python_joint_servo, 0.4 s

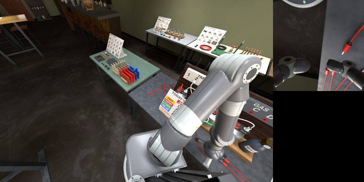R joints 53 39 -40 138 12 12 -46, -46 -353 867, -36 -3 -93, 51 -84 -17, 28, tips 0 -27 158, 30 125 157, 0 25 160, -30 125 157. Torso joints 804. Base. Camera 14 143 1668, 62 -12 -77, -19 -98 0
arm.servo_j([0.920, 0.678, -0.701, 2.414, 0.202, 0.205, -0.801])
arm.gripper.move(0.028)
arm.move_thumb(0.000, -0.027, 0.158)
arm.move_index(0.030, 0.125, 0.157)
arm.move_middle(0.000, 0.025, 0.160)
arm.move_ring(-0.030, 0.125, 0.157)
torso.move(0.804)
base.move(0.000, 0.000, 0.000)

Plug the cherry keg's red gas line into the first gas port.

arm.servo_j([0.667, 0.876, -0.767, 2.320, 0.468, 0.147, -0.558])
arm.move_thumb(0.000, -0.026, 0.157)
arm.move_ring(-0.030, 0.125, 0.156)
